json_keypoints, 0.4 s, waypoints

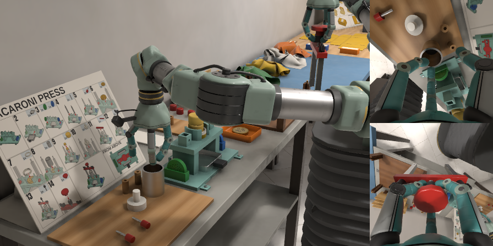R 275 -297 337, 0 0 -100, 24 97 0, 20, tips 0 -19 146, 16 8 145, -16 8 145. L 586 246 110, 0 0 -100, 99 -12 0, 44, tips 0 62 147, 12 -7 147, -12 -7 147. Base. Camera 102 1189 620, 36 -86 -37, -92 -39 0
{"right": {"points": [274.9, -297.1, 457.3, 269.8, -316.1, 337.3, 279.5, -277.0, 337.4], "thumb": [0.0, -19.1, 145.7], "index": [15.5, 8.4, 145.4], "middle": [-15.7, 8.4, 145.4]}, "left": {"points": [586.5, 245.9, 230.3, 617.8, 241.7, 110.2, 554.1, 249.5, 110.4], "thumb": [0.0, 62.4, 146.8], "index": [12.0, -7.3, 146.7], "middle": [-11.8, -7.2, 146.6]}, "base": [0.0, 0.0, 0.000]}

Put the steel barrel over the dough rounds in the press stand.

{"right": {"points": [274.6, -296.8, 459.9, 267.9, -322.7, 339.8, 280.9, -269.8, 340.0], "thumb": [2.0, 18.9, 117.7], "index": [-23.4, -18.7, 104.4], "middle": [20.3, -16.7, 110.4]}, "left": {"points": [585.9, 246.0, 230.3, 630.5, 240.3, 110.2, 540.8, 251.4, 110.4], "thumb": [0.0, 45.4, 146.8], "index": [39.0, -22.8, 146.7], "middle": [-38.8, -22.7, 146.6]}, "base": [-0.1, -0.1, 0.000]}
